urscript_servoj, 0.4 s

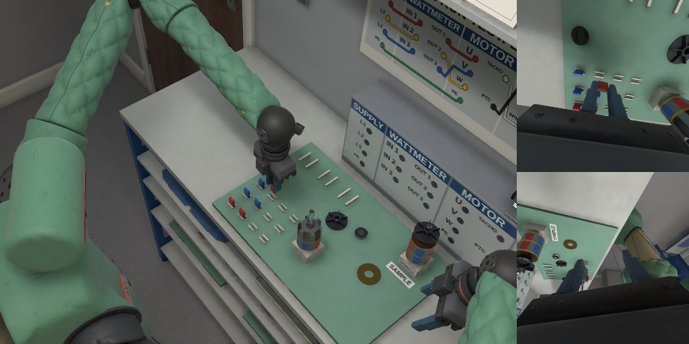R joints -36 112 47 107 136 -94 88, 618 -423 211, -27 37 -89, -81 -59 0, 68. L joints 122 35 -114 124 -71 73 -96, 593 59 84, 0 0 -100, 6 -100 0, 18. Torso joints 512. Camera 94 -678 1246, 33 53 -78, 85 -53 0
servoj([-0.6356, 1.9507, 0.8201, 1.8737, 2.3705, -1.6367, 1.5352]) # right
rq_move(97) # right
servoj([2.1302, 0.6169, -1.9905, 2.1665, -1.2320, 1.2703, -1.6825]) # left
rq_move(213) # left
set_torso([0.512])

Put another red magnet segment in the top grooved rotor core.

servoj([-0.6365, 1.9519, 0.8202, 1.8722, 2.3710, -1.6366, 1.5346]) # right
servoj([2.1647, 0.4856, -1.8470, 2.0949, -1.1080, 1.3437, -1.8959]) # left
rq_move(217) # left
